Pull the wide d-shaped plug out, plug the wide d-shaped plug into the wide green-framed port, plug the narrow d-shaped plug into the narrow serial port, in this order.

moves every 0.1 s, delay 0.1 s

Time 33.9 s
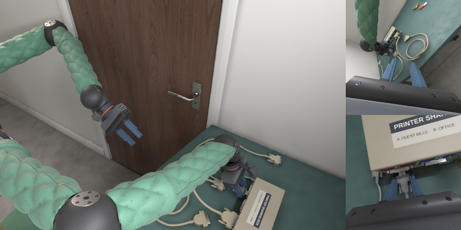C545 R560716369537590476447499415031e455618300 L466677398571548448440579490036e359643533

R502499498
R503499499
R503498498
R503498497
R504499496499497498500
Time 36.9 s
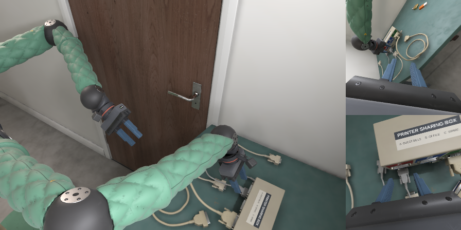C545 R557705371538589476447500415051e452613299 L466677397571548448440579490036e359643533

R487442507e492482503
R490443506
R492447504 L499499500
R494455503
R495469501
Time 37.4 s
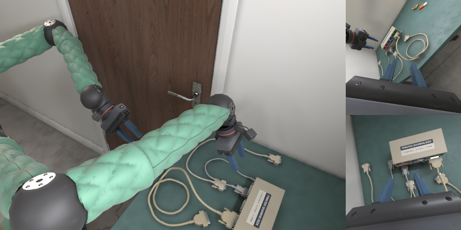C545 R552676375538589476447500415051e444600298 L466677398571548448440579490036e359643533

R496483501
hold
hold
hold
hold
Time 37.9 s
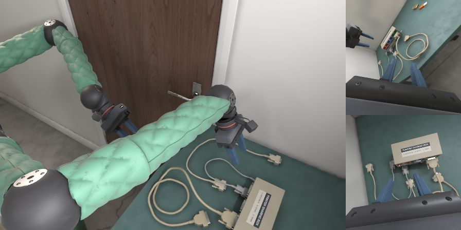C545 R551671375538590476447500415051e442597298 L466677398571548448440579490036e359643533

hold
R498497499
R498497499
hold
hold
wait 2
